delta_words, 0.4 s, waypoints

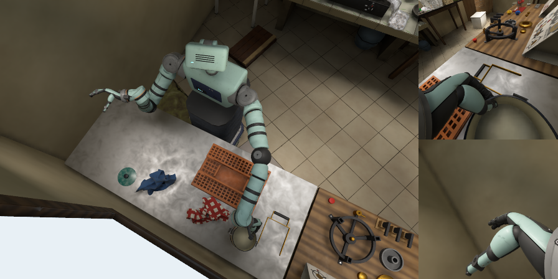R -560 955 533, -76 11 -64, -65 -21 73, 81, tips 13 -10 103, 18 89 104, 3 90 105. L 188 1264 -49, -4 82 -57, -82 -35 -45, 0, tips 13 -32 104, 15 -42 105, 3 -44 105. Base. Camera 1430, -3 94 34, 100 3 0

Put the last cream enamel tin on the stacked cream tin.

R right 0 L left 3 down 17 near 2 cw 2 tipright 3 open 1t506480491i501513494m501507496
